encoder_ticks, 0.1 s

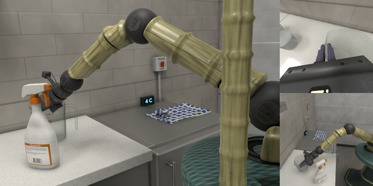R joints -47 54 10 74 0 -3 -16, 519 640 152, 42 71 -57, 88 -47 7, 9. Torso joints 683. Camera -432 353 401, 97 -11 -21, -13 -99 -5
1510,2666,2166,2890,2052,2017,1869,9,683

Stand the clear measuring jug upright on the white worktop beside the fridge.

1513,2668,2171,2889,2051,2016,1870,0,683
